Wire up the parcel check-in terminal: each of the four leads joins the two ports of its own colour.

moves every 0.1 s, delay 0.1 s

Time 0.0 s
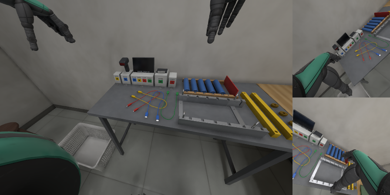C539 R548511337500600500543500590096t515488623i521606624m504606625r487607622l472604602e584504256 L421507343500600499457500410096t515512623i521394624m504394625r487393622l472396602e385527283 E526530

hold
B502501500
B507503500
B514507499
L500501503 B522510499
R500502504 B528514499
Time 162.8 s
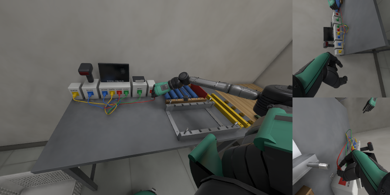C540 R525599377475584549410500455000t514537624i516559625m507545563r490543556l478541551e604535302 L386570286451577541436500423019t515477624i515429626m506456574r490460566l479461559e389538166 E464531

hold
R501499503501500500500
R501500507
R501500509501500500500
R500500509
R499500508
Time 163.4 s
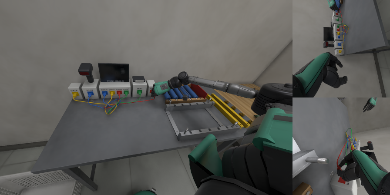C540 R525600380475583550410500456000t514537624i516559625m507545563r490543556l478541551e603535304 L386570286451577541436500423019t515477624i515429626m506456574r490460566l479461559e389538166 E464531

R499499507t498508497
R499499506t498507498
R500499506
R499500504t499509497i503487495
R500500503t499507498i502489496
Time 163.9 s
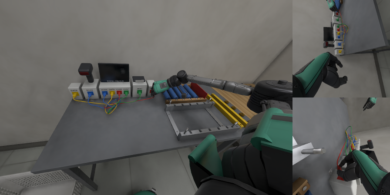C540 R524600383475583550410500455000t514537624i516559625m507545563r490543556l478541551e600534307 L386570286451577541436500423019t515477624i515429626m506456574r490460566l479461559e389538166 E464531

R500500502t499508497i502488496
R500500502t498507498i501489497
Rt499508498i502488496
Rt499509497i502485495
Rt499511496i503483494
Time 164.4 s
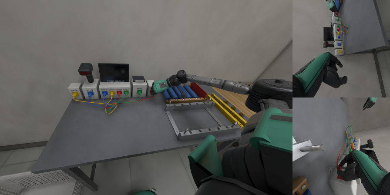C539 R524600384475583550410500455000t514537624i516560626m507545563r490543556l478541551e599534308 L386570286451577541437500423019t515477624i515429626m506456574r490460566l479461559e389538166 E464531

Rt499513495i503481493
Rt500519493i504477490
R501499501t502529486i505467482
R502499501t503531485i507466481
R503499501i507465481
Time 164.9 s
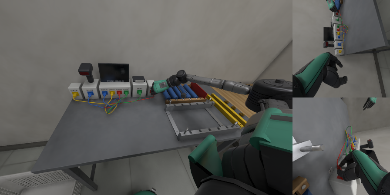C539 R524600384475583550410500456000t514538624i516559625m507545563r490543556l478541551e600534308 L386570286451577541437500423019t515477624i515429626m506456574r490460566l479461559e389538166 E464531

R503499501i507465480
R503498502
hold
R501499502
R500500502
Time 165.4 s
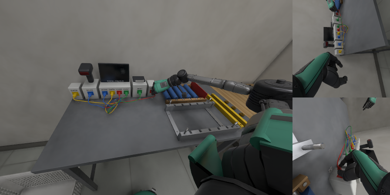C539 R525599385475583550410500455000t512538624i516558625m507545563r490543556l478541551e600534307 L386570286451577541436500423019t515477624i515429626m506456574r490460566l479461559e389538166 E464531

R499500503i506466481
R498500504
hold
R499501504
R499501504
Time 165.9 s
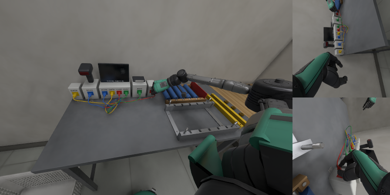C539 R525599385475583550410500455000t513538624i517558625m507545563r490543556l478541551e599534308 L386570286450577541437500423019t515477624i515429626m506456574r490460566l479461559e389538166 E464531

hold
Rt506531485
hold
hold
hold
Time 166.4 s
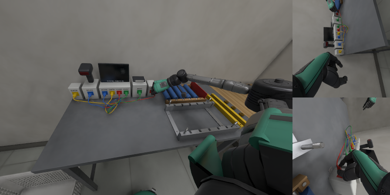C539 R525599385475583550411500455000t514538624i517558625m507545563r490543556l478541551e599534308 L386570286450577541437500423019t515477624i515429626m506456574r490460566l479461559e389538166 E464531

hold
hold
R498500505
R497500506
R497500508
R498500510
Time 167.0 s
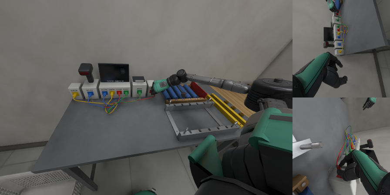C539 R524599386475583549411500455000t515538624i517558625m507545563r490543556l478541551e599533309 L386570286450577541437500423019t515477624i515429626m506456574r490460566l479461559e389538167 E464531

R498500511
R498501511t504533483i505468482
R499503507
R500500503
hold
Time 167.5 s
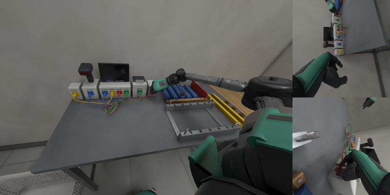C540 R524600388476583549411500455000t516538624i516558625m507545563r490543556l478541551e597533309 L386570286451577540436500423019t515477624i515429626m506456574r490460566l479461559e389538166 E464531

hold
hold
hold
hold
hold
